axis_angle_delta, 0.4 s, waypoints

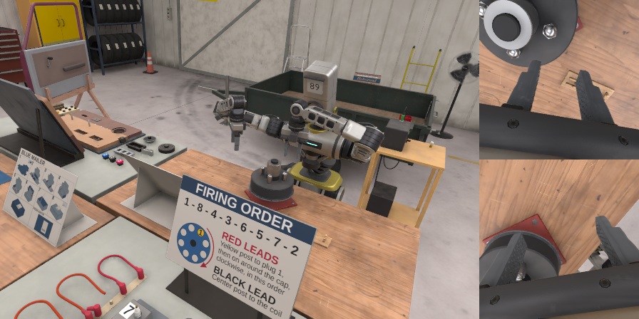R 309 -301 231, 0 0 -100, -72 -69 0, 80. L 304 -9 269, 0 -1 -100, -24 97 -1, 42. Base. Camera 1434 422 865, -75 -46 -47, -55 83 6

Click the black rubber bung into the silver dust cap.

right position: 0.0 0.0 0.0
left position: 0.3 9.3 -0.9; rotation: 0.98 -0.07 -0.17 0.1; gripper: 8.0
base: 0.0 0.0 0.0
